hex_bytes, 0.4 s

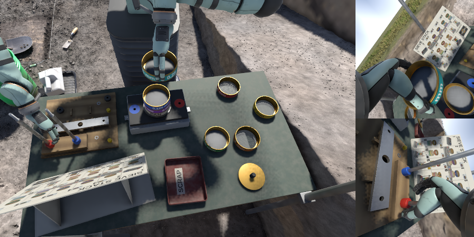R -456 791 326, -20 93 -29, 82 0 -57, 55, tips 13 6 104, 17 74 105, 4 73 105. L -30 503 442, 0 100 -1, 0 1 100, 81, tips 13 18 99, 18 -96 101, 4 -94 102. Base. Camera 1587, 4 89 46, 100 -4 0

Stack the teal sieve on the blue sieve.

80080080080080080050C8008008008008008008008008008E2930BB28008008000007FA80F7F37EB7F97F7800800800800800800
